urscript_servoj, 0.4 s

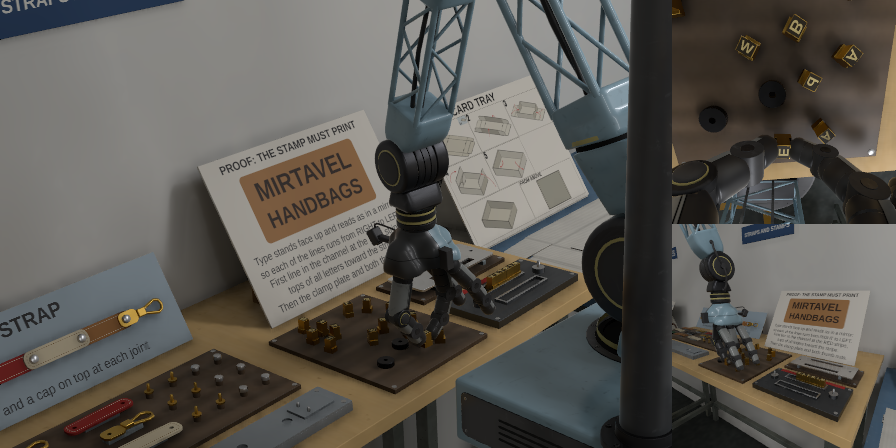R joints -6 23 -12 137 5 20 82, 492 -49 41, 0 -5 -100, -2 -100 5, 7, tips 0 -17 175, 30 109 169, 0 13 177, -30 111 167. Torso joints 508. Base. Camera -606 1072 809, 71 -61 -35, -67 -74 -6
servoj([-0.1046, 0.4024, -0.2055, 2.3888, 0.0850, 0.3559, 1.4257])
rq_move(244)
set_thumb([0.000, -0.017, 0.175])
set_index([0.030, 0.109, 0.169])
set_middle([0.000, 0.013, 0.177])
set_ring([-0.030, 0.111, 0.167])
set_torso([0.508])
set_base([0.000, 0.000, 0.0000])

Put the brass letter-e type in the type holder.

servoj([-0.0148, 0.3507, -0.1687, 2.3649, 0.0277, 0.4151, 1.2187])
rq_move(255)
set_thumb([0.000, -0.006, 0.171])
set_index([0.030, 0.098, 0.175])
set_middle([0.000, -0.002, 0.170])
set_ring([-0.030, 0.099, 0.175])
